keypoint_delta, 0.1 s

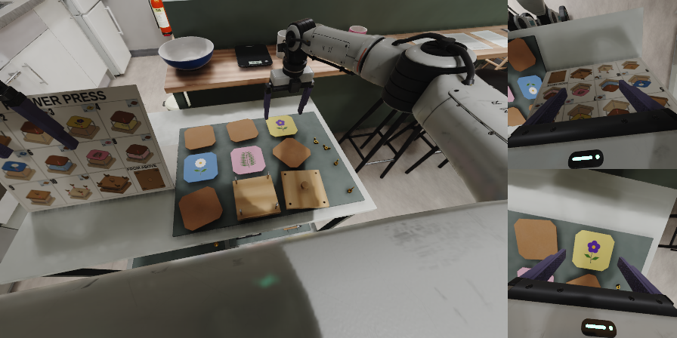R 116 440 543, -2 100 7, 98 0 22, 128. L -489 295 248, 0 100 0, -98 0 -18, 128. Base. Head -10 57. Camera 527, 0 84 54, 100 0 0

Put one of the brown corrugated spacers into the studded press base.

R500519502499500506501500498 L500500500 B500500500 E500500
